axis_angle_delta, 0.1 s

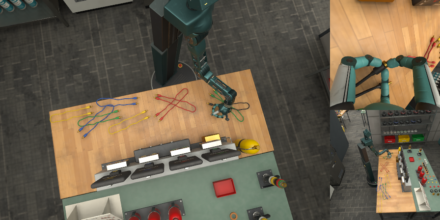R 490 -139 48, -21 -58 -79, -95 -7 31, 16, tips 0 -17 136, 12 7 134, -16 9 136. Base. Camera 327 -520 1482, -9 11 -99, 74 67 0

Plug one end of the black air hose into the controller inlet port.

position: 0.0 -0.2 -0.2; gripper: 0.1; thumb: 0.0 0.6 -0.4; index: -0.1 0.0 0.0; middle: 0.7 -0.7 -0.6
base: 0.0 0.0 0.0
